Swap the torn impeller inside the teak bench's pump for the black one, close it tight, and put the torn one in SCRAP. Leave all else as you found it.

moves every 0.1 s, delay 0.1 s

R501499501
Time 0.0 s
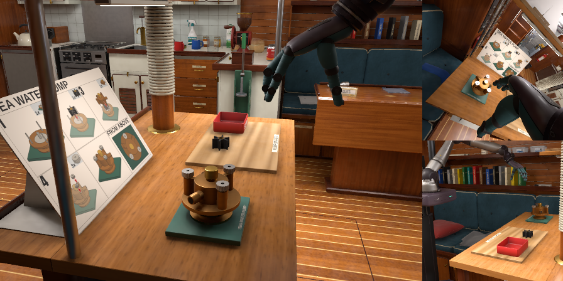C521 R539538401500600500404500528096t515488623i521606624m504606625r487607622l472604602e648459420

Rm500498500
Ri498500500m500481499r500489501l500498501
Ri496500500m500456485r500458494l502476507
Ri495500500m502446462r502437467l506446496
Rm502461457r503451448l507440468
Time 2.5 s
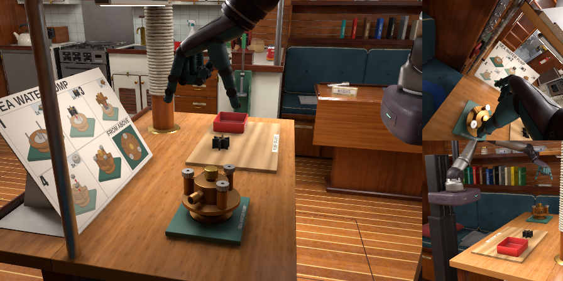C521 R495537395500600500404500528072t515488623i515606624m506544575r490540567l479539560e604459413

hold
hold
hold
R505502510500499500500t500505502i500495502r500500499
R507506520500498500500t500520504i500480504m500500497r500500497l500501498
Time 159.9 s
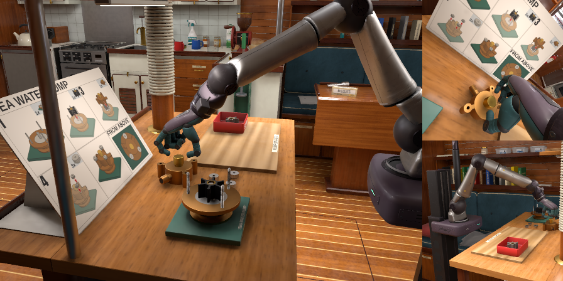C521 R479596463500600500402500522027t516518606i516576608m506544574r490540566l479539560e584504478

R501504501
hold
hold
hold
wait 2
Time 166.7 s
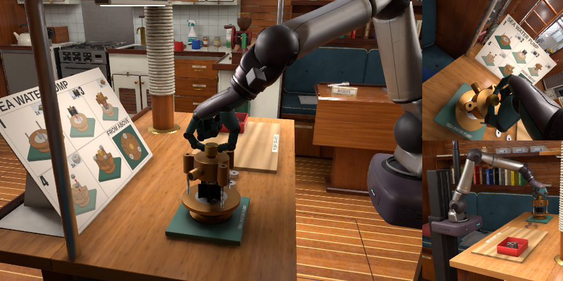C521 R500571416500600500402500519011t517530607i517566609m506545563r490542556l478542551e598495464

R501503500
R502503500
R502503501
R502503501
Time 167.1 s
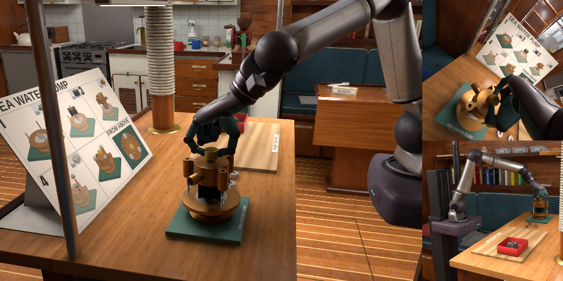C521 R500573415500600500402500519011t517530607i517566609m506545563r490542556l478542551e597495463

R501503501
R501503501
R501503501
R502503501
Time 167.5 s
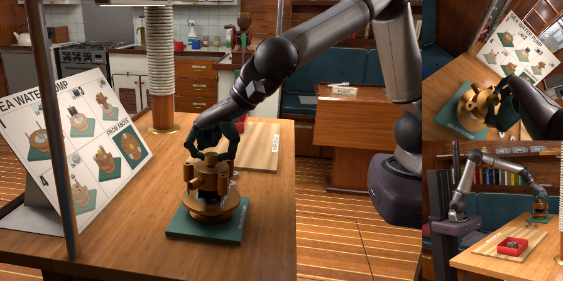C521 R500575415500600500402500519011t517530607i517566609m506545563r490542556l478542551e597496463

R502503501
R502502501
R501502501
R501503500
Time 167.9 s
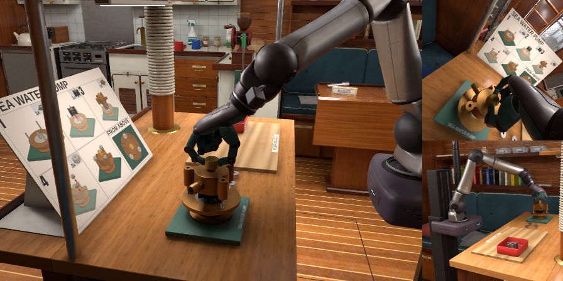C521 R500578416500600500402500519011t517530607i517566609m506545563r490542556l478542551e596496463

R501503500
R501503500
R502502501
R502503501
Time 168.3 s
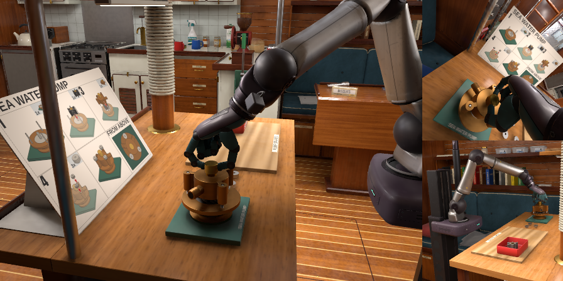C521 R500580415500600500402500519011t517530607i517566609m506545563r490542556l478542551e595496462

R502503501
R501503501
R501503501
R501501501
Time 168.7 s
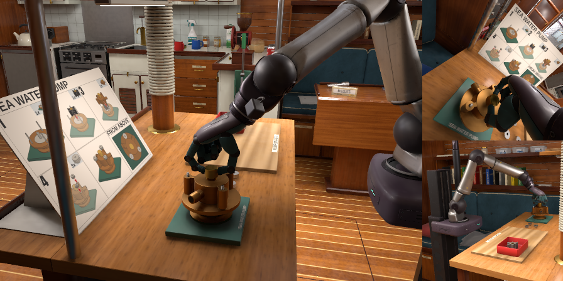C521 R500583415500600500402500519011t517530607i517566609m506545563r490542556l478542551e594497462

hold
R502499501
hold
hold
R501496501
hold
hold
Rt503529479i508467475r500501499
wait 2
R502499500t501518490i504479488
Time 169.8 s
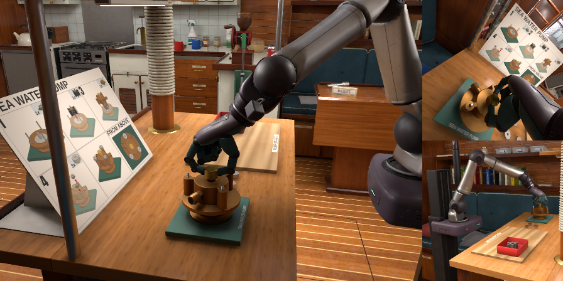C521 R500583416500600500402500519011t517530607i517567609m506545563r490543556l478542551e594497462

Rt500502499i500497499
Rt500498500i499502500
Rt500496501i499504500
Rt499490500i498508499m500499502r500499502l500499501
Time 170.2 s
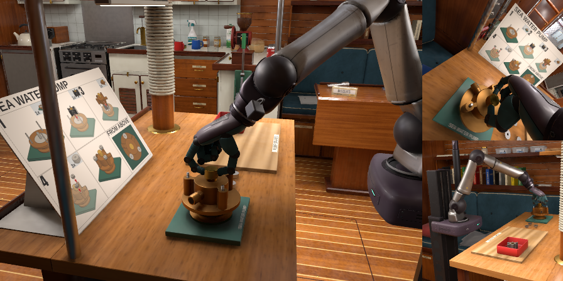C521 R500583415500600500402500519014t517528607i517568609m506545563r490543556l478542551e594497462

Rt498488500i498511498m500499506r500500504l500499504
Rt498492500i498507499m500499508r500499504l500499503
Rt500497499i500502499m500499507r500498506l501499505
Rm500500505l500500503
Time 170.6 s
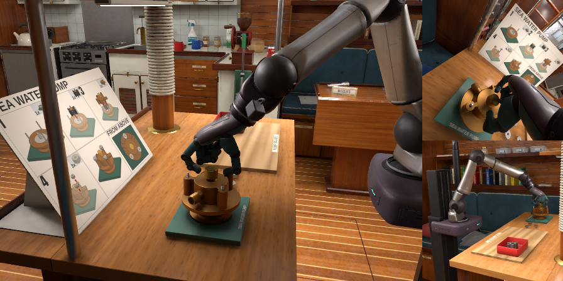C521 R500583415500600500402500519029t515517608i516578608m506543570r490542560l478540554e594497462

Ri500499500r500501503l500500503
R501495501i500499500m500501502r500500502
R501487501r500500502
R501477501m500500501l501500501
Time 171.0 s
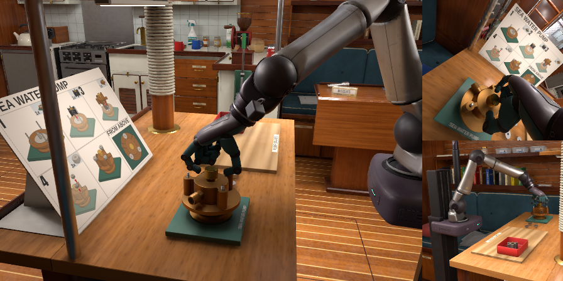C521 R500582415500600500402500519029t516517607i516577608m506544574r490541564l478540558e595497462

R501469501
R501466501
R501467501r500499501l500499501
R501474500
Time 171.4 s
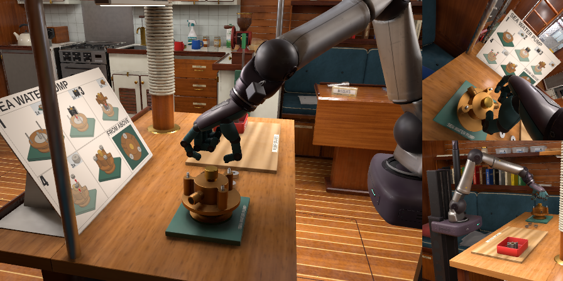C521 R500572415500600500402500519029t516517607i516577607m506543574r490541566l479540559e598495463

R501484501
hold
hold
hold
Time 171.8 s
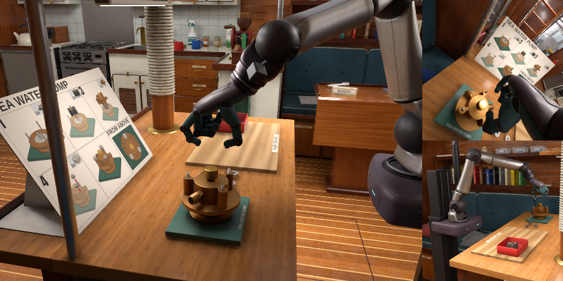C521 R500567415500600500402500519029t516517607i516577607m506543574r490540566l478539559e599495463

hold
Rt500499503i499502505
Rt501493512i498511514
Rt501483516i499521516
Rt500476512i501522509
Rt499480504i501512502
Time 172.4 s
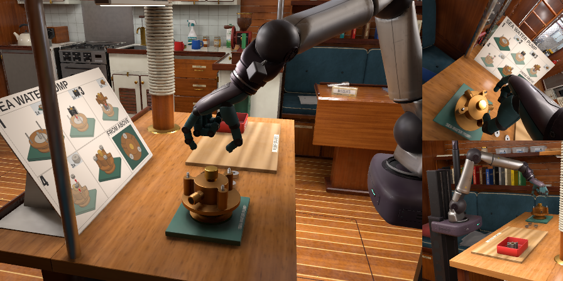C521 R500567415500600500402500519051t517504622i514596624m506543574r490540566l478539559e599495463

Rt499490500i501506499
Rt498495499
Rt499498500
Ri500501500
hold
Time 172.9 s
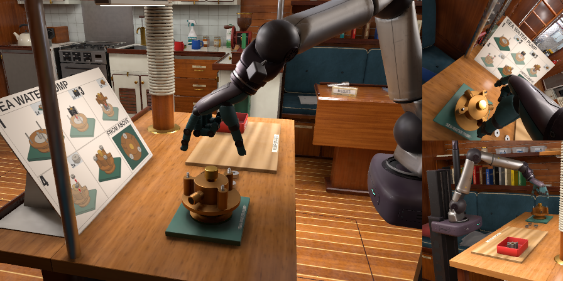C521 R500567416500600500402500519072t515488623i515606624m506543574r490540566l478539559e599495463

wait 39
R502500515500498500500
R502501529500496500500t500502501i500498501
R502500537500491500500
R502500534500487500500t500505501i500495501
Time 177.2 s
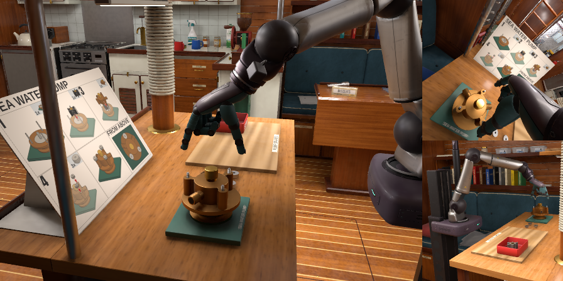C521 R501568421500600500401500517071t515489623i515605624m506543574r490540566l478539559e602493466

R502500530500484501500i500496501
R502501528500483501500t500506501i500495501
R502500528500482500500t500514503i500485503m500500499r500500499l500500499
R502501528500482500500t500503500i500495500m499500500l501500500
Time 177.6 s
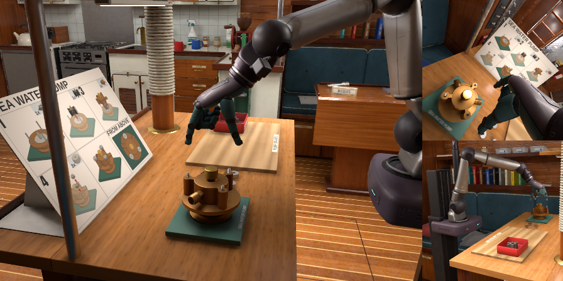C521 R501568431500600500400500498061t515495624i515598626m506543574r490540566l478539559e607492472

R502502528500482500500m500500501
R502503528500483500500i500503498m500500501l500500501e501504528
R502504527500483500500t500500499i500500499e498506531
R502506527499483500500t500504500i500496500e496508533
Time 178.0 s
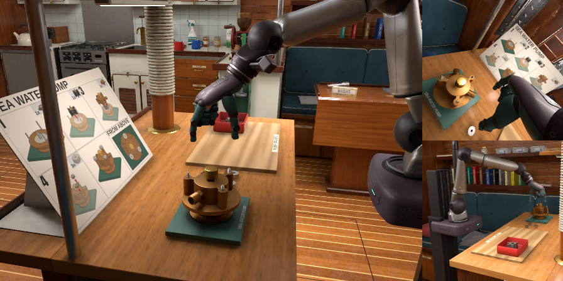C521 R502569442500600500403500474056t515497624i515593625m506543575r490540566l479539560e608493481

R502508526499482500500t500505500
R502510526500482500500t500504500i500495500r500500501
R501513524500482500500t499504500
R501515522500483500500t499504500i499495500
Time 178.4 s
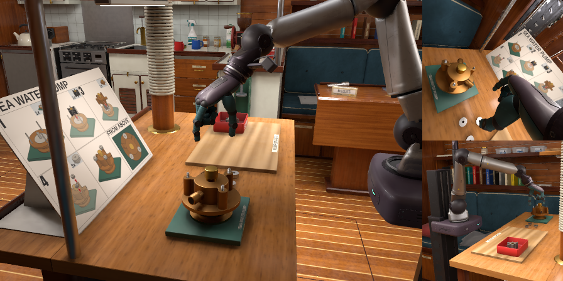C521 R502572450500600500410500457048t516503625i515588625m506543575r490540566l478539560e606497492

R501518520500483500500t500504500
R502519518500483500500t500504500i500495500
R502522515500482500500t500504500
R502524512500483500500t500504500i500495500
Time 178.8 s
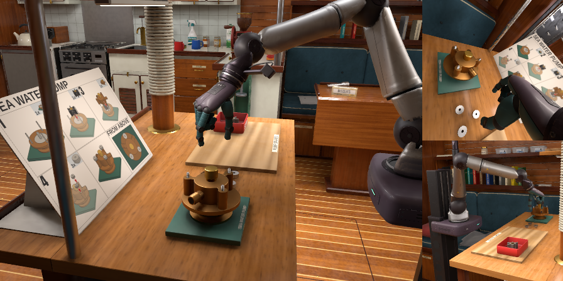C521 R502579456500600500420500439041t515507625i515583625m506543575r490540566l478539560e602504504

R501525509500487500500t500503500
R501526507500493500500t500509500i500495500
R501526504500497500500t501509499i501490499m500500499r500501499l501500499
R502526502t502524496i503475495m500500497r500500497l501500497
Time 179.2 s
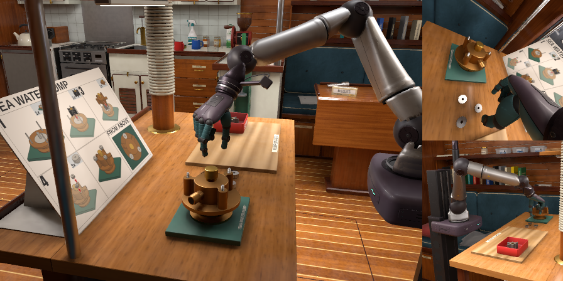C521 R502589459500600500430500429028t515516624i515575625m506543575r490540566l479539560e598510511

R501525501t500503500i500498500m500500499r499500500l501500500
R501522501t500508499i500494499r499500500l500500501
R501514500t499492501i498511502m500500502r500500501
Rt499495501m500500501
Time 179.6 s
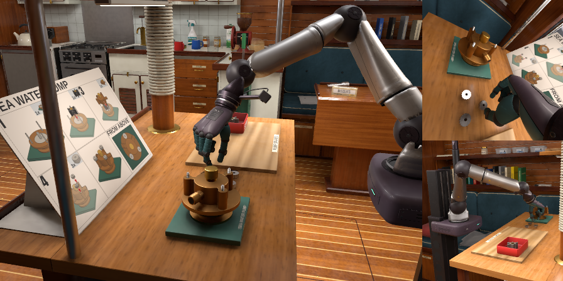C521 R502596460500600500430500428013t516526623i516565624m506543573r490540565l479539559e596513512

R501501500
hold
hold
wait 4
R500508500t500504499i500498500
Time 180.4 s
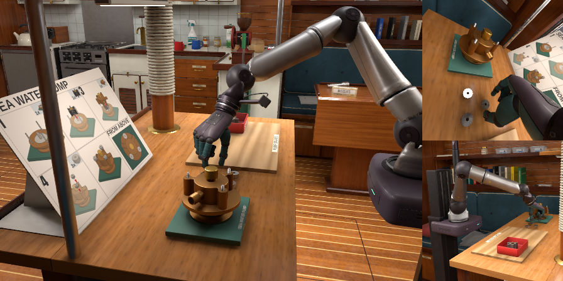C521 R502597460500600500430500428023t515520624i515573625m506543574r490540566l479539560e596513512

R500516500t501509498i501493499m500500498r500501498l500500498
R500522500t500502500i500499500m500501500r500500501l501500500
R501519501t500504500i500496500m500500499r500500499l500500499
R501512501t500498501i500500501m500500501r500500501l500500501
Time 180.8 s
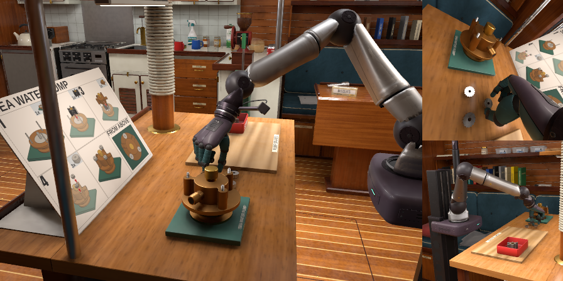C521 R502603460500600500430500428017t515525624i515570625m506544573r490540565l479539559e593515513

Rt500504499i500494499m500500499r500500499l500500499
R501501500t500497500i500501500m500500501r500500501l500500501
Rt500504500i500495500
R501500500t500509501i500491501
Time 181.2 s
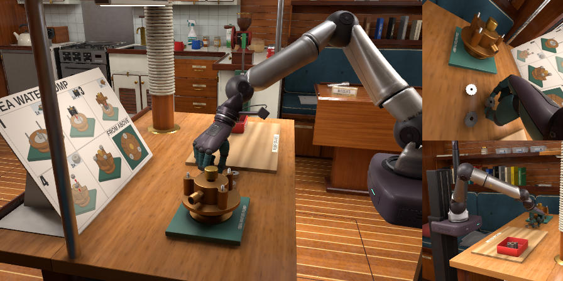C521 R502605460500600500430500428015t515526624i515568625m506543574r490540566l479539559e593516513

Ri500490500
Rt500500499i500499499
Rt501505497i501495497m500500498r500500498l500500498
Rt501509496i502491496m500500497r500500497l501500497
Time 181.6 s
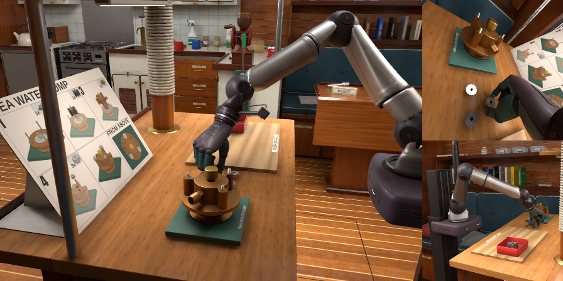C521 R502605460500600500430500428010t515529624i515564625m506544574r490540565l478539559e593516513

Rm500500497r500500497
Rt501510498i501490498m500500497r500500497l501501497
Rm500500497r500500497
Rm500500497r500500497l500500498
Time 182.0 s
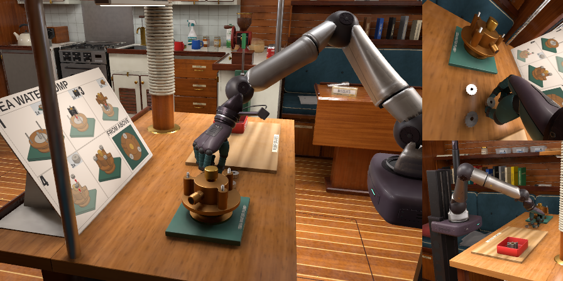C521 R502605460500600500430500428009t515530624i515563625m506544569r490540561l479540555e593516513

Rm500500497r500500497l500500498
hold
R501497500i502490497m500500497r500501497l500501498
R501484500
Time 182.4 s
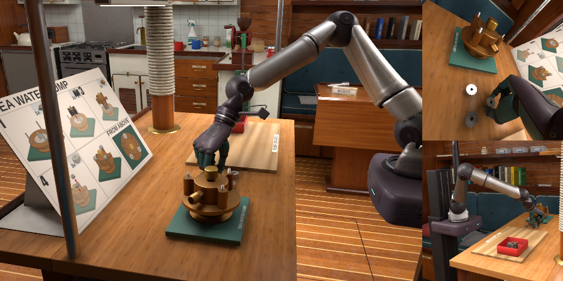C521 R502605460500600500430500428009t515529624i515563625m507544566r491540558l479540553e593516513

R501467499500498500500m500500497l500501498
R500449497500487500500m500501498r499501499
R499439494500475500500
R497437488499466500500
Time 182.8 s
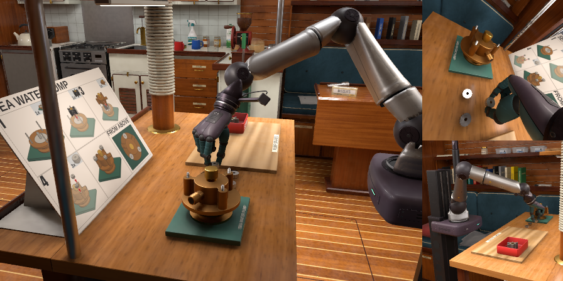C521 R502591459500600501439500420010t515529624i516563625m507545563r490541556l478541551e595514514

R495440481499462500500i501491497r500502499l500501500
R492449472500463500500
R490461465500465499500
R487476455500466499500e445527466
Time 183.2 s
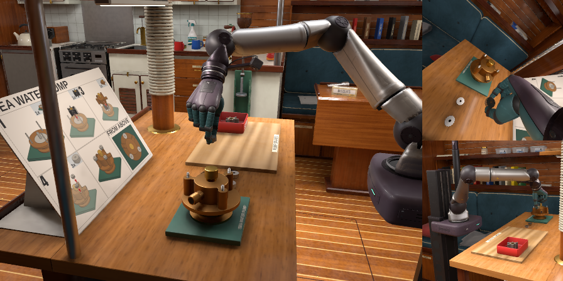C521 R499572451499600500478500402010t515529624i516563625m507545563r490543556l478542551e584521511

R485487448500465499500e441532454
R483495442500464500500e439535440
R483498441500464500500
R485501446500467500500
